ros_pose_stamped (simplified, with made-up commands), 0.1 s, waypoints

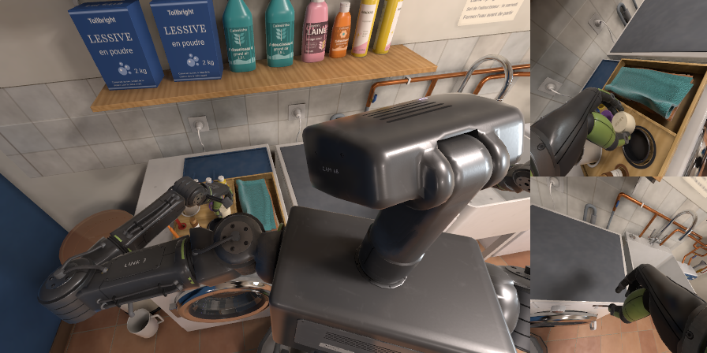R 425 -286 213, 0 18 -98, 100 1 1, 13, tips 15 27 125, 15 67 126, 6 44 74, -9 40 66, -21 39 60. L 288 402 109, 0 1 -100, -99 11 0, 39, tips 15 -19 125, 24 -73 126, 7 -74 125, -10 -42 56, -22 -42 51. Base. Camera -166 101 788, 67 21 -72, 26 -96 -5
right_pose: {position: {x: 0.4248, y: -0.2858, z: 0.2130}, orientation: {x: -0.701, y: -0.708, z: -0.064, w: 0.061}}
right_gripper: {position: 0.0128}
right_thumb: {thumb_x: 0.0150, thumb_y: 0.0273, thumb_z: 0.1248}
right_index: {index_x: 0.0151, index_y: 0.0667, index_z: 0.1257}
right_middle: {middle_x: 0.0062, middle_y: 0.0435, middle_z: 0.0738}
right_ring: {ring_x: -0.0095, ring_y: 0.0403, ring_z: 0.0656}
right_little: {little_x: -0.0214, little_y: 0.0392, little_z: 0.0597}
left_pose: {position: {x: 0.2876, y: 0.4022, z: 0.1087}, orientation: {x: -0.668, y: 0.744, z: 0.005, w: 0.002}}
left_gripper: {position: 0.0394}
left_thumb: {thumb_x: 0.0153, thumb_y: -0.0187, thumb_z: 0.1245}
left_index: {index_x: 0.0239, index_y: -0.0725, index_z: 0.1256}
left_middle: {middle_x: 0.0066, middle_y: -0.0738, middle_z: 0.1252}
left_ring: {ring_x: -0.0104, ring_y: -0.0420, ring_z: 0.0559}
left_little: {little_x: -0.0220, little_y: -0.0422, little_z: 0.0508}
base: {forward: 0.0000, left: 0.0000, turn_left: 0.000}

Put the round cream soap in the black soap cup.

right_pose: {position: {x: 0.4251, y: -0.2857, z: 0.2131}, orientation: {x: -0.701, y: -0.707, z: -0.066, w: 0.063}}
right_gripper: {position: 0.0124}
right_thumb: {thumb_x: 0.0151, thumb_y: 0.0274, thumb_z: 0.1248}
right_index: {index_x: 0.0149, index_y: 0.0663, index_z: 0.1257}
right_middle: {middle_x: 0.0058, middle_y: 0.0431, middle_z: 0.0735}
right_ring: {ring_x: -0.0095, ring_y: 0.0395, ring_z: 0.0649}
right_little: {little_x: -0.0208, little_y: 0.0392, little_z: 0.0592}
left_pose: {position: {x: 0.2708, y: 0.4110, z: 0.1037}, orientation: {x: -0.668, y: 0.744, z: 0.006, w: 0.000}}
left_gripper: {position: 0.0258}
left_thumb: {thumb_x: 0.0161, thumb_y: -0.0328, thumb_z: 0.1221}
left_index: {index_x: 0.0229, index_y: -0.0651, index_z: 0.1244}
left_middle: {middle_x: 0.0064, middle_y: -0.0661, middle_z: 0.1233}
left_ring: {ring_x: -0.0106, ring_y: -0.0422, ring_z: 0.0558}
left_little: {little_x: -0.0215, little_y: -0.0418, little_z: 0.0510}
base: {forward: -0.0001, left: 0.0003, turn_left: 0.000}
